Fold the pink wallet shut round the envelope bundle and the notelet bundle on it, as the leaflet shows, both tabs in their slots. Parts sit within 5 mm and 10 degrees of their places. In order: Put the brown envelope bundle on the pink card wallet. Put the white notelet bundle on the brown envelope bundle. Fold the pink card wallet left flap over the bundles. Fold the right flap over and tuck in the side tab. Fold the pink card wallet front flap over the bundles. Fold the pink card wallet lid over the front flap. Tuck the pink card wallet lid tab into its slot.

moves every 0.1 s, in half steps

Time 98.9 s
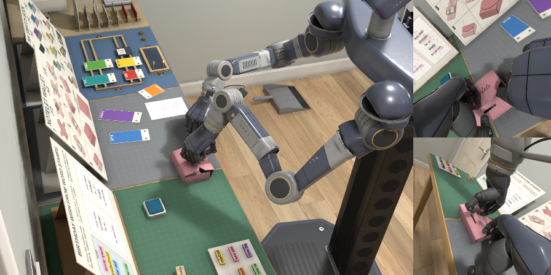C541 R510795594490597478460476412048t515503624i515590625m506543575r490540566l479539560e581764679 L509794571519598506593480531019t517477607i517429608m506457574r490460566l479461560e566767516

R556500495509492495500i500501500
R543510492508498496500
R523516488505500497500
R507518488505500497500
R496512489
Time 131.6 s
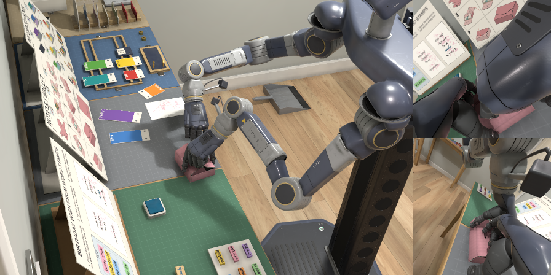C541 R509794587504597477516477404049t515503624i515591625m506543575r490540566l479539560e559756671 L507798567499600500592501540056t516502625i514406626m506456568r490460560l479461555e571771514

Lt501489501i501509501m500500497r500499497l500499498
Lt501492501i501507501m500500497l500499498
Lt501495501i501504501m500500497l500499498
Lt501497501i501502501m500499499r499499499l500499499
Lt501499501i501501501m500499501r499498500l500499500
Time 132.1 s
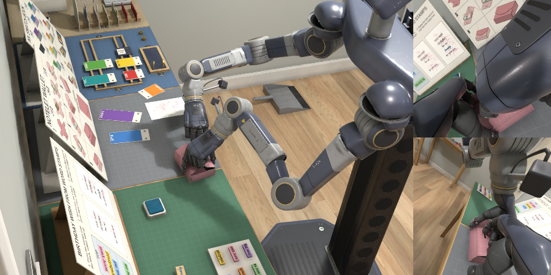C541 R509794587504597477516477404049t515503624i515591625m506543575r490540566l479539560e559756671 L507798567500600500592500540058t516503625i514404626m506456564r490459557l479459552e571771514

Lm500500502r500499501l500500501
Lt501494501i501508502m500500502r500500502l500501502
R503500500494500511500i500500501 L504502498507502504500t501489501i501515502m500500501r500500501l500500501
R504502501488502524500 L505502497516502506500t501487501i501516502m500500499r500499499l500499499
R506502502486506530500 L505502497520500507500t501487501m500499498r500499498
